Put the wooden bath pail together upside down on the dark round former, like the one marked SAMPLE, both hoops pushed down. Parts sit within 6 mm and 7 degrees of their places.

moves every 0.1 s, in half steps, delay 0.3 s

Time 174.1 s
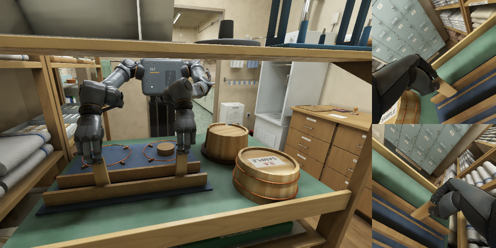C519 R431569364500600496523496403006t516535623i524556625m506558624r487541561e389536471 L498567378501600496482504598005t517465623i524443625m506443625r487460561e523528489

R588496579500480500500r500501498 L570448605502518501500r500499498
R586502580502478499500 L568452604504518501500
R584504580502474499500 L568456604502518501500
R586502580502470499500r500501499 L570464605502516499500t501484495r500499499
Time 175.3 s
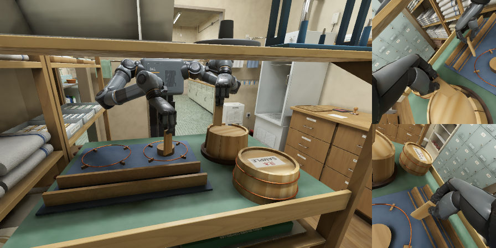C519 R484564411502600497573497432006t516535623i524556625m506558624r486542557e392545475 L540541442499600495518505598006t516465623i524443625m506443625r487458557e579532540

R585498576502452499500 L569518606502508501500e473540605
R585500574502448499500 L556558582504508499500
R582502571499448498500 L537594552504508499500
R573514561499452498500 L519610524
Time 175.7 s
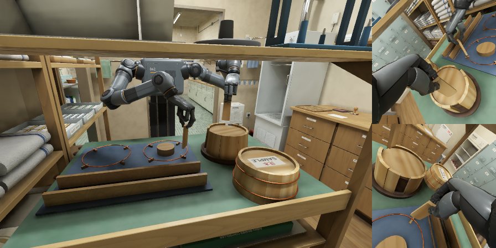C519 R502564428503600498592497460006t516535623i524556625m506558624r486542557e399545474 L555542466498600495525505597006t516465624i524443625m506443625r487458557e581534567

R560524546502458499500 L505602505502504499500
R540532526502470499500 L500580500
R524532510500484500500 L500556500
R509520502499494498500 L498528501
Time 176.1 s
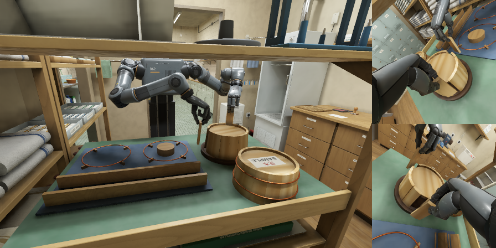C519 R519566443504600500600496497006t516535623i524556625m506558624r486542557e411542472 L562561476498600497530504595006t516465624i524443625m506443625r487458557e573543583

R502506499499498498500 L498508501
hold
hold
L500500500
